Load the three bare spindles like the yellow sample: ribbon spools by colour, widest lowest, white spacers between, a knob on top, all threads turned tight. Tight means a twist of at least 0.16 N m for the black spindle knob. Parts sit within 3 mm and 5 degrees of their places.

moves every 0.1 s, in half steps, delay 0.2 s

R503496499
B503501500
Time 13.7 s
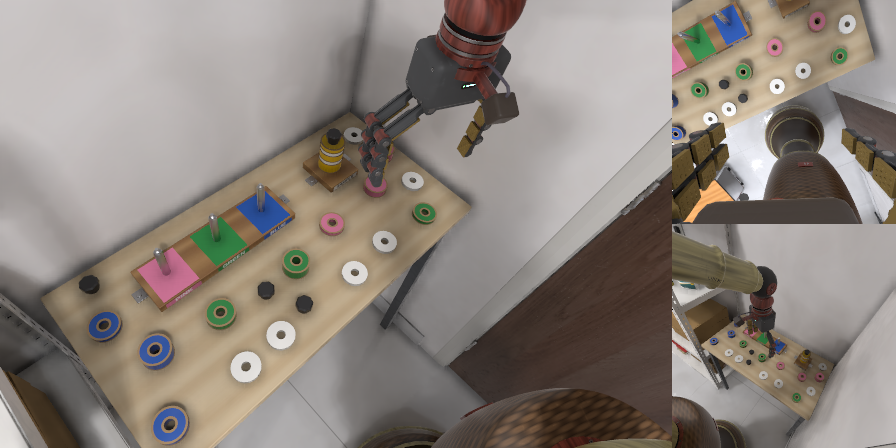C555 R538604353500600501593500537132e588493269

B511503500
B521507500
B529510500
R498502504 B533511500
B532510500
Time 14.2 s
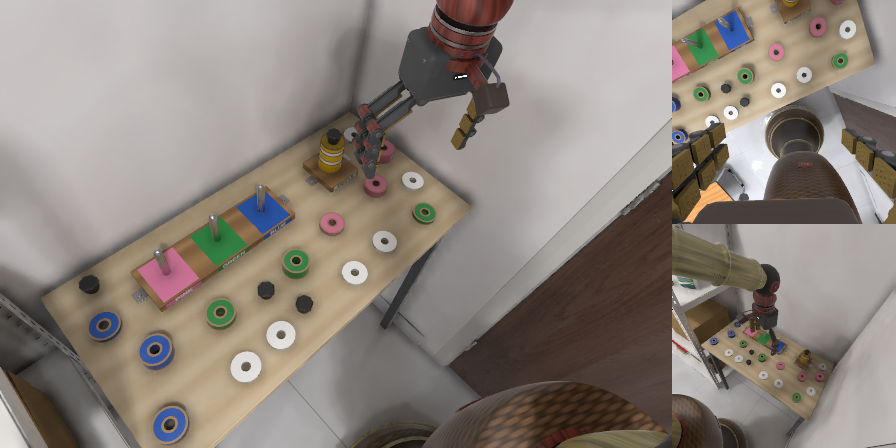C555 R533604358500600501593500537132e583493276

B526508500
B516505500
hold
hold
hold
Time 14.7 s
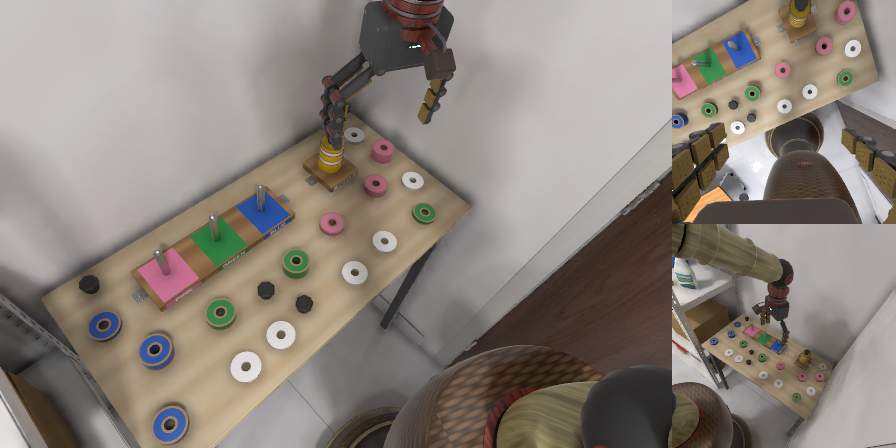C555 R526605367500600500593500537132e577493283

hold
hold
hold
hold
hold
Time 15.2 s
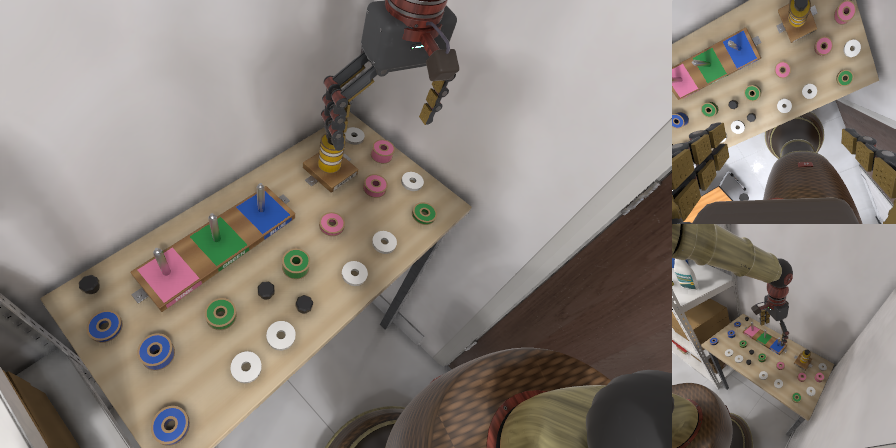C555 R526605367500600500593500537132e576493284

hold
hold
R502508512500500500460
R503522525500500500460
R508542544497500501460
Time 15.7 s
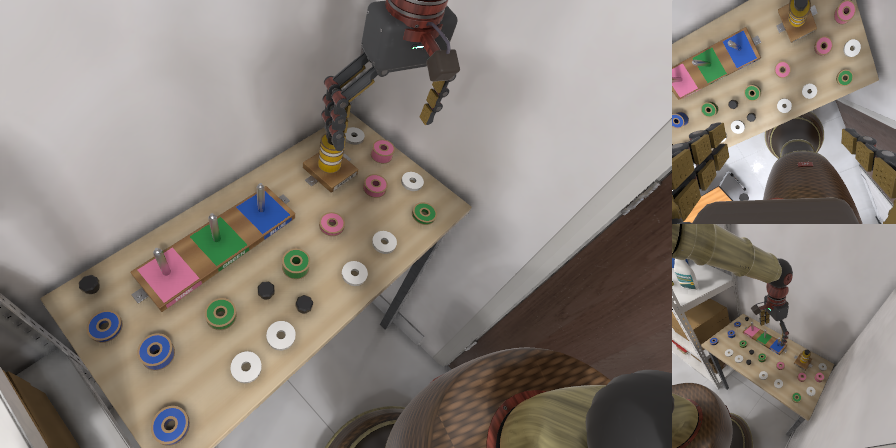C555 R526605368500600501593500537132e576493285

R514556560
R524566573500500500500
R530568579503500499460
R532568580504500500460
R532568580504500502460
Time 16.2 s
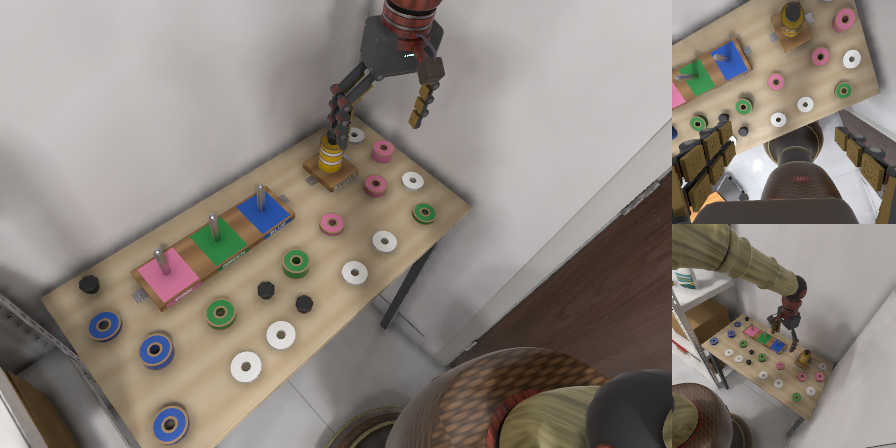C555 R529620384500600498593500537112e570499302

R531566582504500502466
R533566583
R532568585
R533568583
R533568583
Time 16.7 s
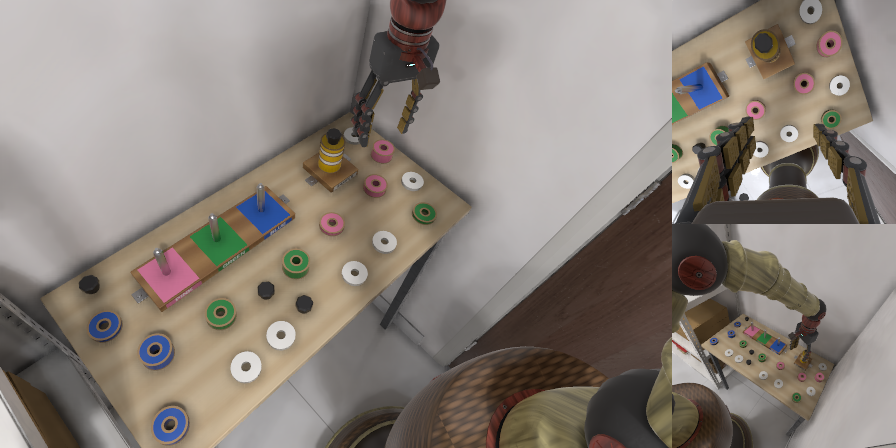C555 R537638405500600499593501537068e567510322

R531568582
R529570581
R530572579
R529574577
R528576574
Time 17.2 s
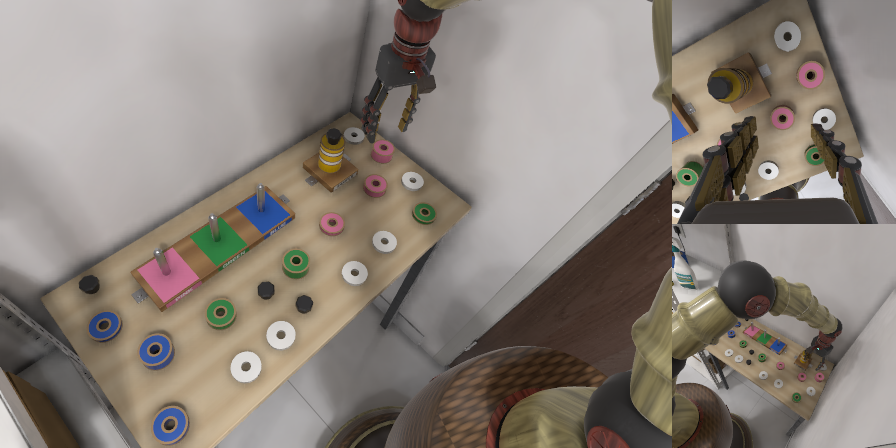C555 R544657426500600499593501537068e567527343

R524576568
R522572557
R514556538
R509538521
R503516508
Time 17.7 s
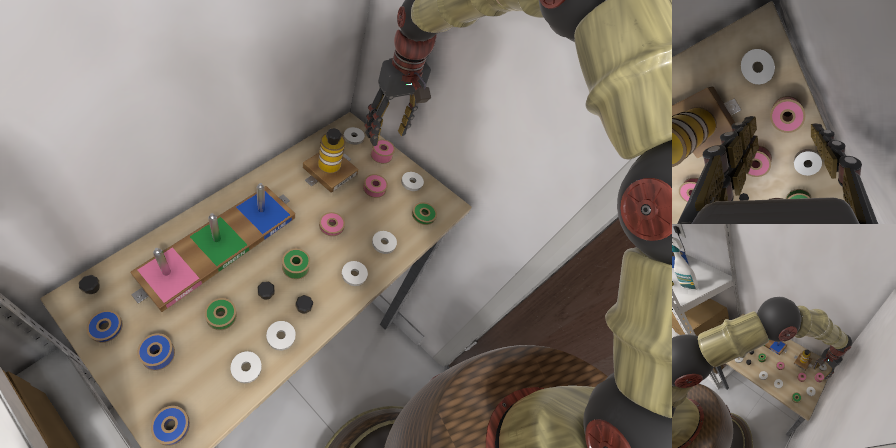C555 R550676442500600499593501537068e568545358

R501504498
hold
R501496498500500500500
hold
hold
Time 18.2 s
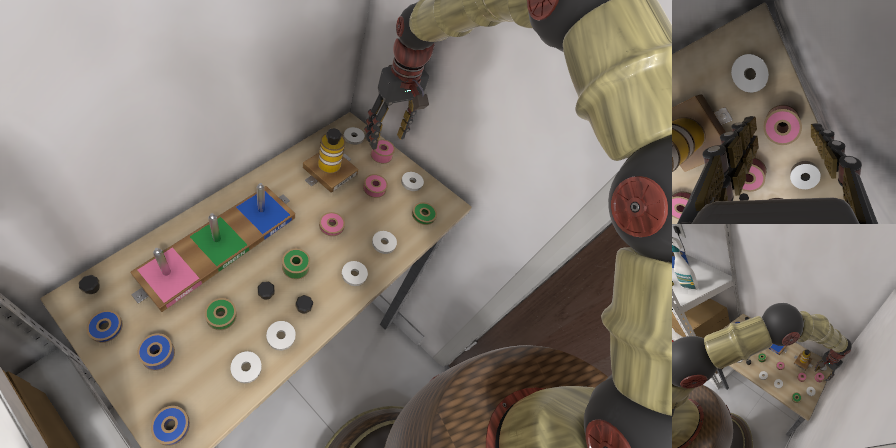C555 R550679443500600500593500537068e568547359

hold
hold
R500494496
R500492496
hold
hold
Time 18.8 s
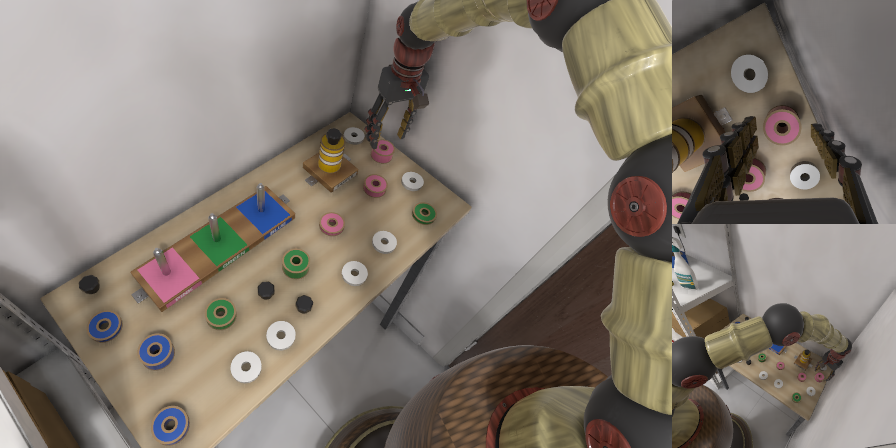C555 R550679443500600500593500537068e568547359

hold
R500508494
R501520492
R501536492
R500542496
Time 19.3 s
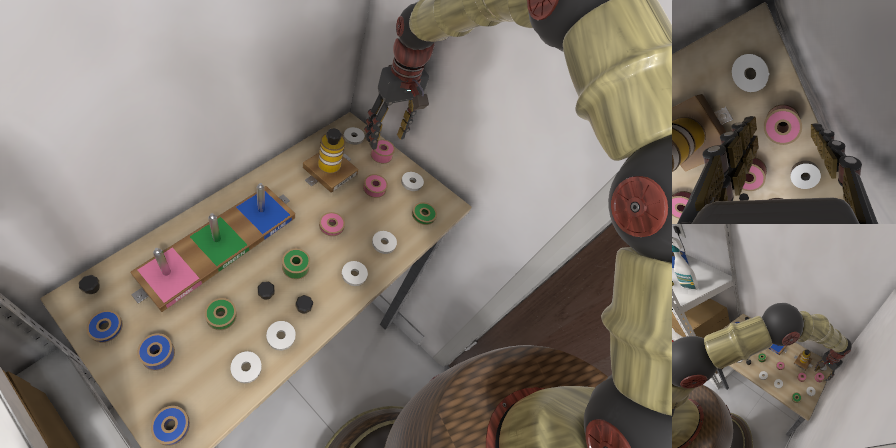C555 R550681442500600500593500537068e568548359

R500540496
R502530496
R501512498
hold
R501496498
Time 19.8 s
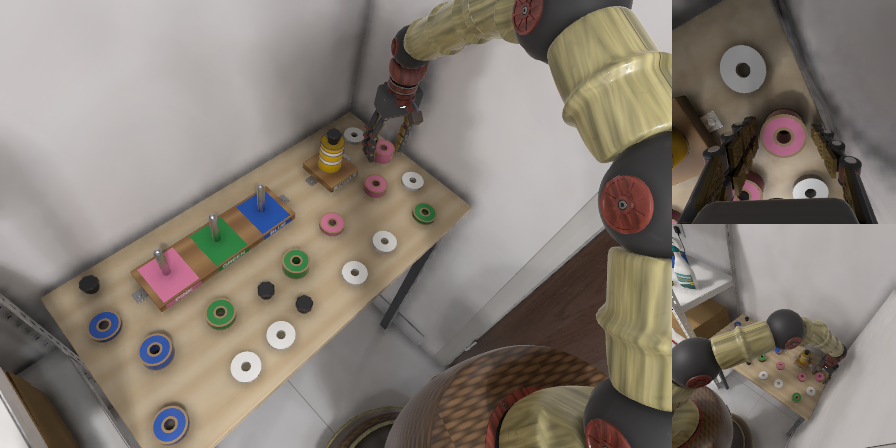C555 R550690442500600500593500537068e568553361

R501498498500500500474
R501498498
hold
hold
hold
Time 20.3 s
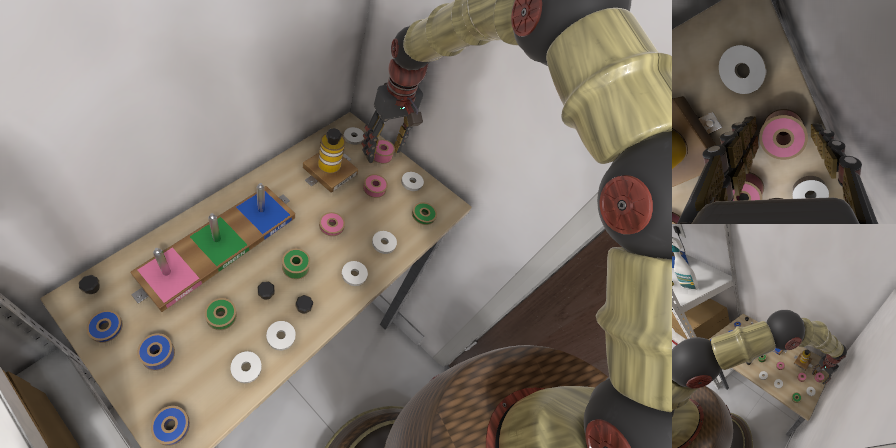C555 R550690442500600500593500537068e568553361

hold
hold
hold
hold
hold
